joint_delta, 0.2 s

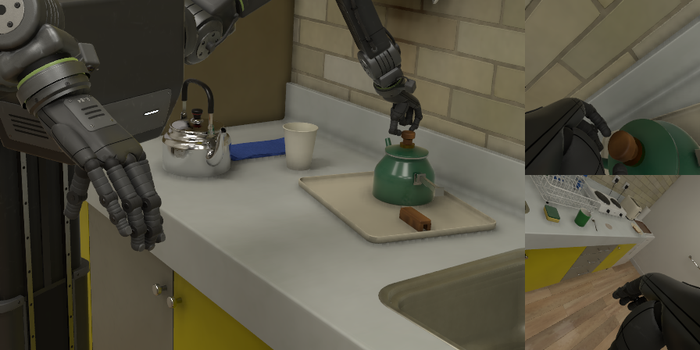R joints 24 89 -3 119 -98 76 -150, 446 -386 337, 0 0 -100, 100 0 0, 81, tips 13 -10 103, 18 89 104, 3 90 105, -11 90 102, -24 88 86. L joints -26 126 -56 87 68 -7 117, 256 741 143, 0 0 -100, -20 -98 0, 21, tips 13 -16 91, 14 -63 91, 6 -36 62, -8 -34 54, -18 -33 49. Torso joints 848. Base. Camera 946 -930 626, -50 80 -31, 84 54 4

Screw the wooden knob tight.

R494530489503517470505500 L406527572480790395422501t500500500i500500500m500500500r500500500l500500500 B500500500
